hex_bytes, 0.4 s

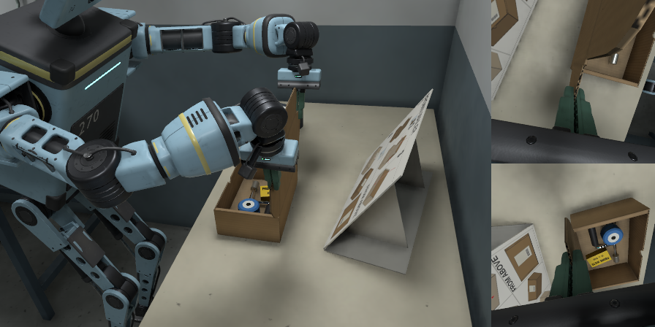R 20 562 751, 7 97 25, -95 -1 30, 2. L 103 558 1055, -7 97 -25, -97 -1 22, 2. Base. Camera 771, -4 56 83, 100 8 0

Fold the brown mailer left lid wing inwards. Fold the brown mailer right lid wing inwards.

7E68958088F57FDB6EFEC8128848068EA7EE49AFF5800800800
